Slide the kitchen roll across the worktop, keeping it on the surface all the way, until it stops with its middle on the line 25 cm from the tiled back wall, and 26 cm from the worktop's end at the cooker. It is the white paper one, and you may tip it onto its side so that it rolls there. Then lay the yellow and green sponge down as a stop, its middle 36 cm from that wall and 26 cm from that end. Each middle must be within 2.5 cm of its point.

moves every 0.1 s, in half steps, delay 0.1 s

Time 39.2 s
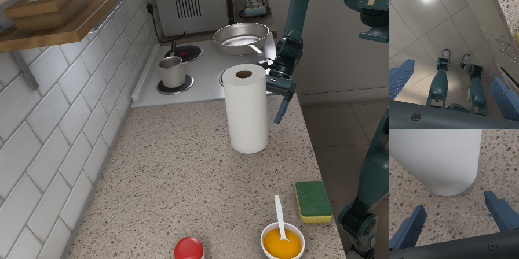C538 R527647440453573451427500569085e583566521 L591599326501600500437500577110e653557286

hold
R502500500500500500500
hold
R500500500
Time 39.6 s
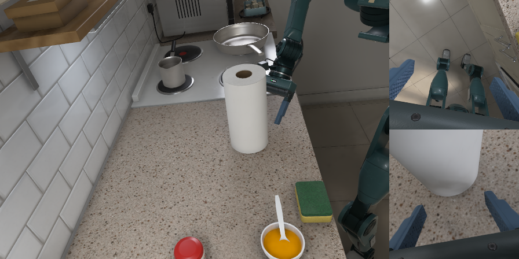C538 R527647440453573450427500569085e584566521 L591600326501600500437500577110e653557286

R493502494
R481506483
R471510475
R466512470502502502500
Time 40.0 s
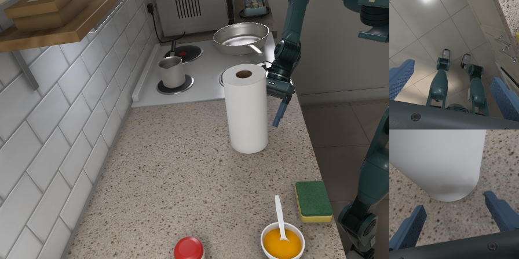C538 R523648437453573450427500569085e578569520 L591600326501600500437500577110e653557286

R467508472502506502500
R468502478500514500500
R459502483500524500500
R438500484500530502500
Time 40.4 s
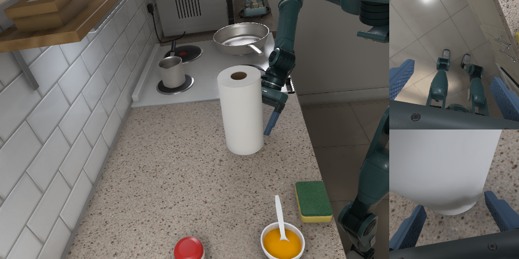C538 R516650431448573456435500576085e569575516 L591599326501600500437500577110e653557286

R426498483500534502500
R423498485500536502500
R427498488500536502500
R427498488500538500500
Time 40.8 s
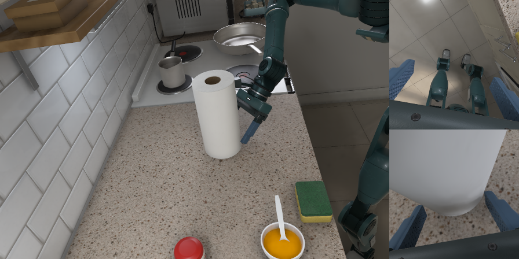C538 R499650428438573471457500590085e555577508 L591600326501600500437500577110e653557286

R425498489500538500500
R426498492502536502500
R432498493502534502500
R440498493500530500500
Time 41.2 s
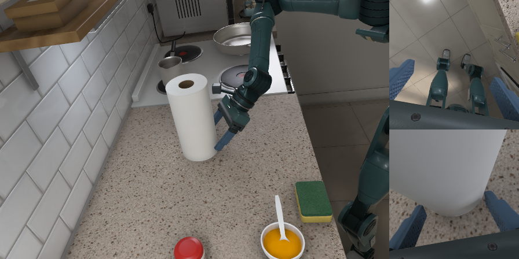C538 R483650426432573489484499599085e542578496 L591600326501600500437500577110e653557286

R454498494500522500500e468496460
R468498497500516500500e478492470
R480500500500510500500
R492500500
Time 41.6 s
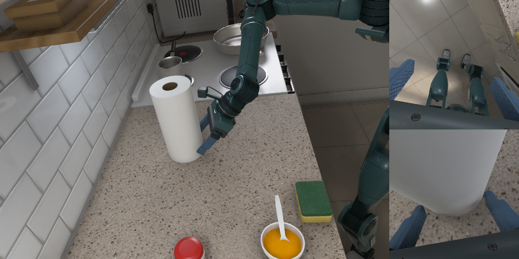C538 R475650425432573498497500600085e537577489 L591600326501600500437500577110e653557286

hold
hold
R516484500500500498525
R537466498499502496500
R560454489499502494500
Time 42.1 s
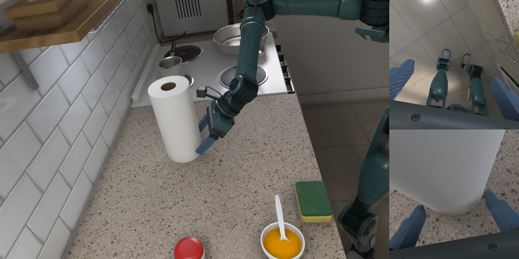C538 R478647425433574499498500600093e538576491 L591600326501600500437500577110e653557286

R576454474500502492500
R578470452500504490500
R576488433501504488500
R577498423501502488500
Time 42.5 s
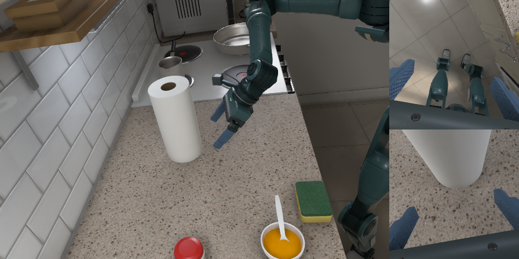C538 R494639418438578500500500600110e536575487 L591599326501600500437500577110e653557286

R575500421498502489500e461488419
R575502421498504489500
R575502421499504487500
R573502420499502487500
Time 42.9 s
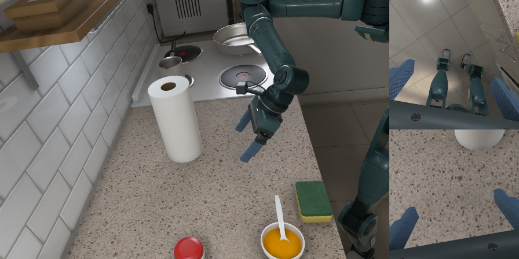C538 R511639400445583501502500600110e527573468 L591599326501600500437500577110e653557286

R573500420501502488500
R575502421501502488500
R575502421498502489500e494500400
R573502422498502489500e504500400
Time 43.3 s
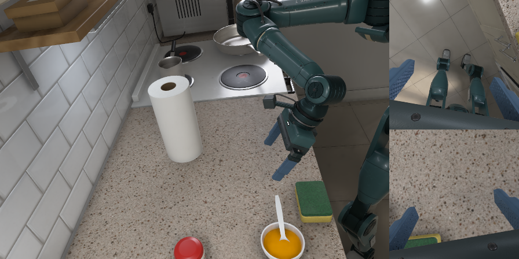C538 R527639383453588502504500600110e524574445 L591600326501600500437500577110e653557286

R573502422499502487500
R567500429498502489500
R558500441498502491500
R537502461499502494500
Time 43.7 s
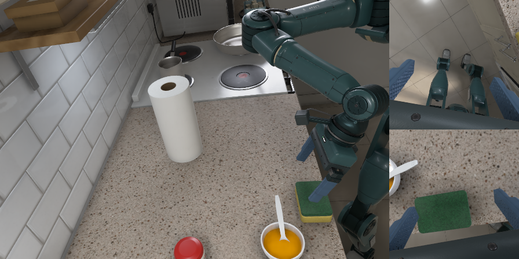C538 R543639367460592502506500600110e527575426 L591600326501600500437500577110e653557286

R519500478 L500500500
R508500492
hold
R500500500
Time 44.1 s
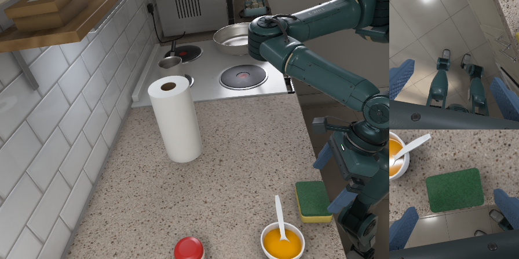C538 R547640362462592503507500600110e528576423 L591599326501600500437500577110e653557286

hold
R498504500500500498500
R491520502500504498500
R485536503500510498500
R483544502
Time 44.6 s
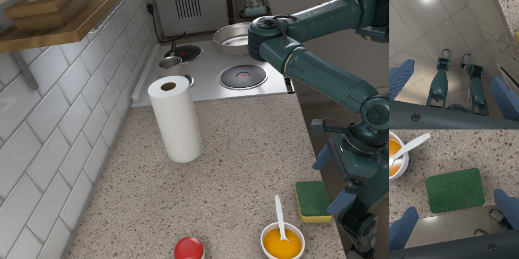C538 R546643363463593504509500600110e528578423 L591599326501600500437500577110e653557286

R482544500
R483540502
R487532503
R491518502
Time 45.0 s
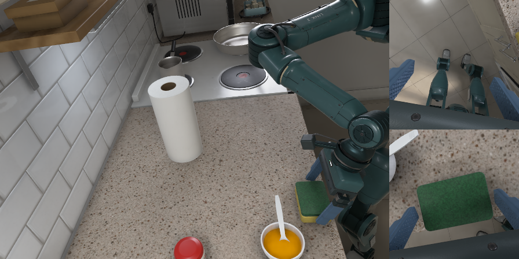C538 R542652363463593505511500599110e528582424 L591599326501600500437500577110e653557286

R496506499
hold
R502500500500500500471
hold
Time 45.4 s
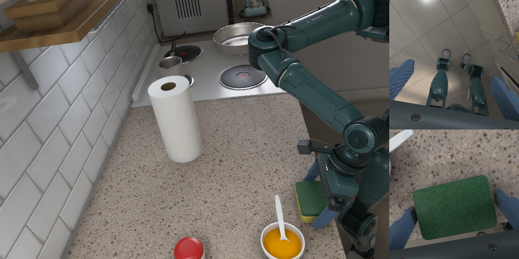C538 R541653363463593504511500599110e528582424 L591599326501600500437500577110e653557286

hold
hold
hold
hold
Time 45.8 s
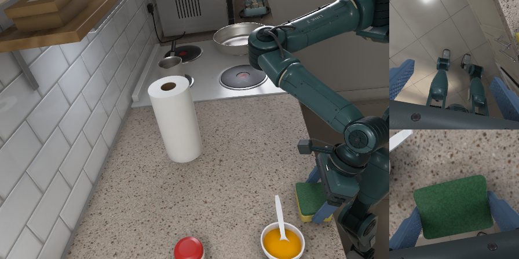C538 R541653363463593504511500599083e528582424 L591599326501600500437500577110e653557286

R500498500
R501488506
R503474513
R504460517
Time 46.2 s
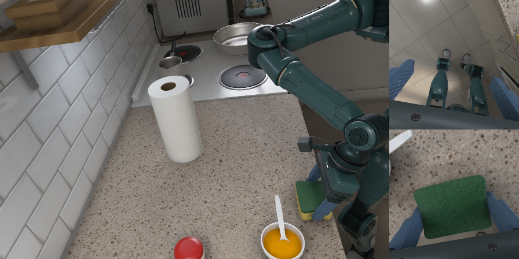C538 R542650364463593504511500599082e527581425 L591600326501600500437500577110e653557286

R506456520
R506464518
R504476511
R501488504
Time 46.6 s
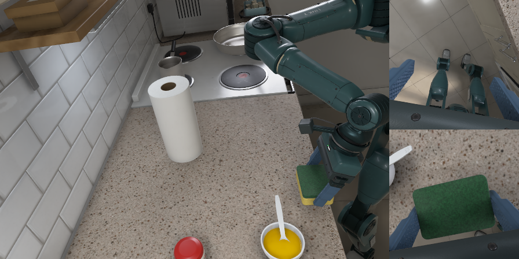C538 R543643368463593504511500599093e526577429 L591599326501600500437500577110e653557286

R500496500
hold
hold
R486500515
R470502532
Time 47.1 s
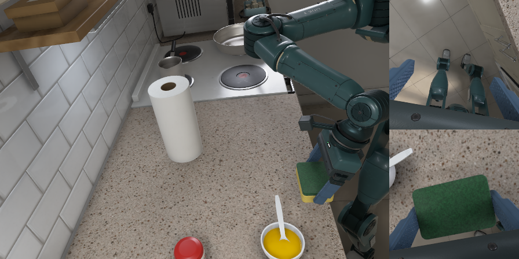C538 R542642368463593504511500599092e526577431 L591600326501600500437500577110e653557286

R453502555
R439504570
R432504577
R429504578
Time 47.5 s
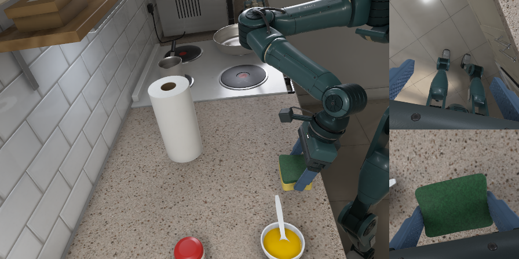C538 R531643381463593504511500599082e524576449 L591599326501600500437500577110e653557286

R429504580
R431504579502498500500e517494596
R431502579e523494589
R429502580e528496584
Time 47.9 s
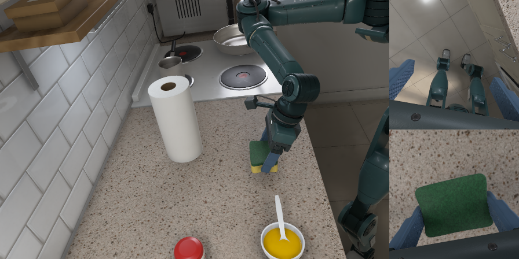C538 R516643399463593504510500599082e528575471 L591599326501600500437500577110e653557286

R429504580500500500500e530500578
R431504579e532500569
R440508568
R449514552
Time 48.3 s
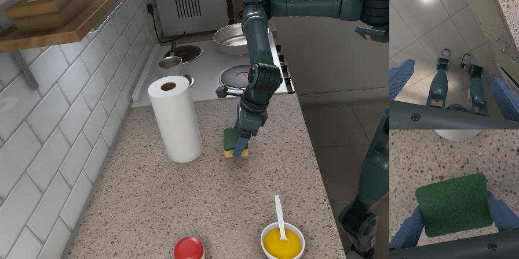C538 R500644416463593503510500599082e535575486 L591599326501600500437500577110e653557286

R462524534
R473530519
R484532507
R489530502
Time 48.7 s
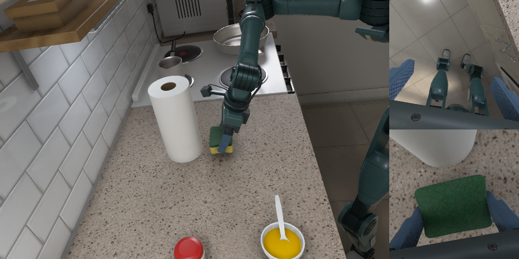C538 R492650422463593504510500599082e536576487 L591599326501600500437500577110e653557286

R494518501
hold
R500502500500498500500
hold
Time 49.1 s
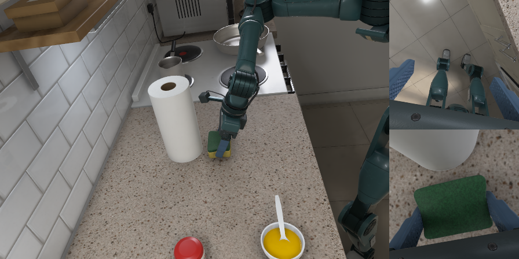C538 R491653422463593504510500599082e536577486 L591599326501600500437500577110e653557286

R500500500
R500500500500500500528
hold
hold
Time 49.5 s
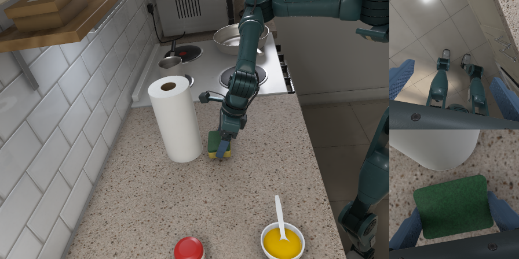C538 R491653422463593503509500600094e536577487 L591600326501600500437500577110e653557286

hold
hold
hold
R502496500
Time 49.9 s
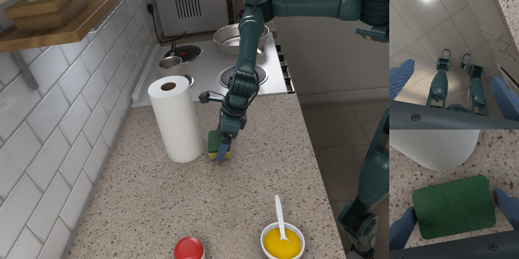C538 R491653422463593503509500600110e536577487 L591599326501600500437500577110e653557286

R511476498
R521452497
R538430496
R552416495
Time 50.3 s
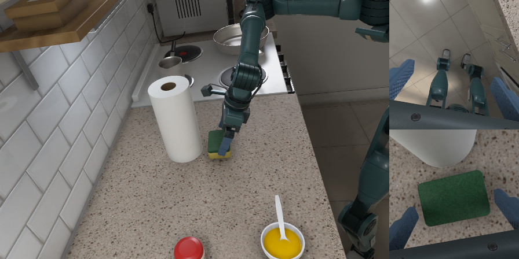C538 R496643422462593503509500600110e538575490 L591600326501600500437500577110e653557286

R562416496500502500500
R565424494
R552446495
R534466495
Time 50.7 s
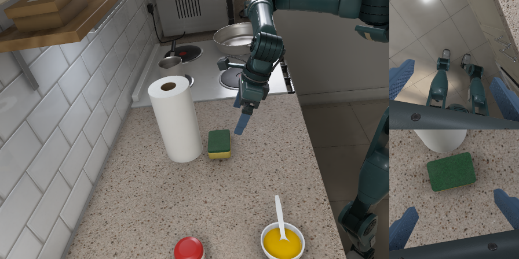C538 R509627421462592503510501600110e540573493 L591599326501600500437500577110e653557286

R517482498
hold
hold
hold
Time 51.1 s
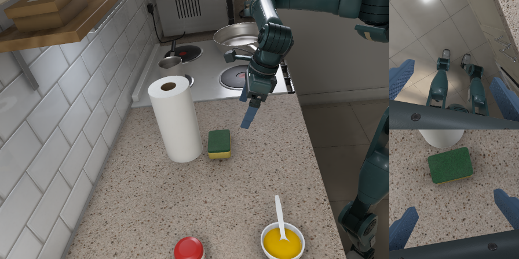C538 R511625421462593504510500600110e540573493 L591599326501600500437500577110e653557286

hold
hold
hold
hold
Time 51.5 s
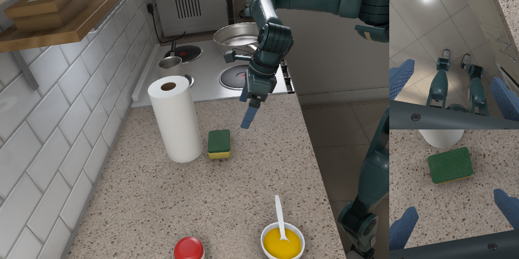C538 R511625421462593504510500600110e540573493 L591599326501600500437500577110e653557286

hold
hold
hold
hold
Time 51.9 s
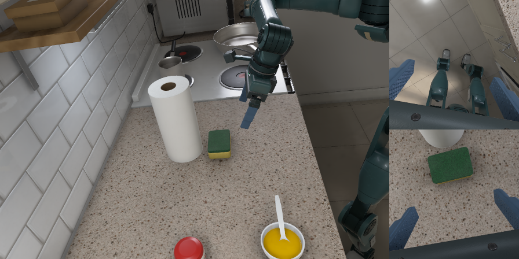C538 R511625421462593504510500600110e540573493 L591599326501600500437500577110e653557286

hold
hold
hold
hold
